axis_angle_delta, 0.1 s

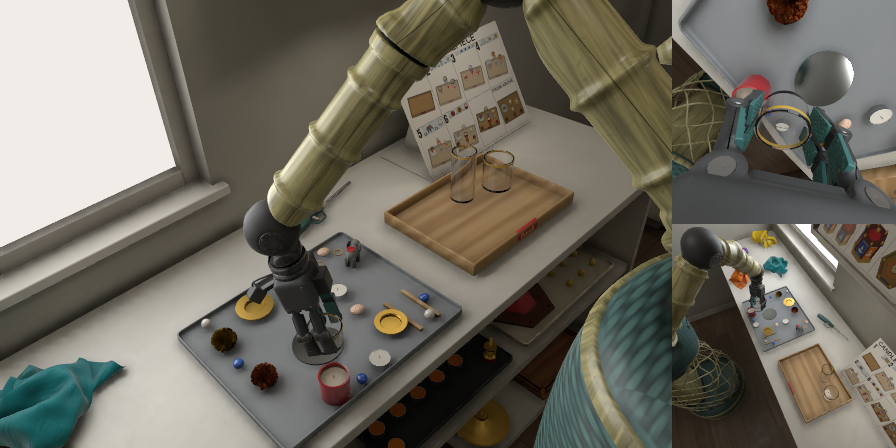R 603 56 106, -18 -16 -97, 69 -72 0, 60. Base. Camera 4 439 876, 64 -46 -61, -63 -77 -8

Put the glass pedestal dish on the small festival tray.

position: 1.7 -5.2 0.1; rotation: -0.07 -0.01 -1.00 4.5; gripper: 5.5
